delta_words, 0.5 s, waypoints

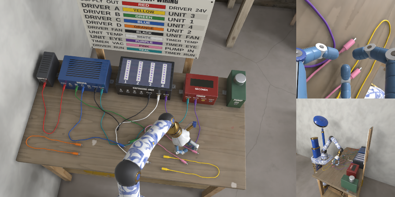R 215 1447 391, 51 82 -27, -4 -29 -96, 27, tips 0 -22 133, 18 11 132, -19 11 132. Base. Camera 1478, 0 91 42, 100 0 0

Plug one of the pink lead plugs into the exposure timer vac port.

R right 14 down 22 near 16 cw 1 close 3t500504500i498499500m502499500 B500500500
